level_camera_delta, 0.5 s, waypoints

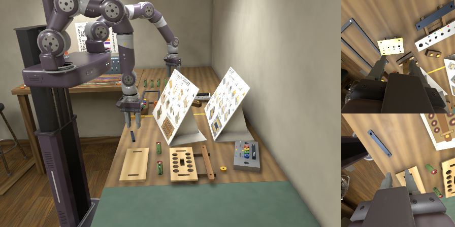R -187 517 1113, 0 100 0, 97 0 -24, 37. L 4 460 1745, 0 100 0, 75 0 -66, 65. Base. Camera 1488, -1 39 92, 100 3 0

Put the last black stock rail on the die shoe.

R474524588500449500499 L481536509500586500529 B500500500
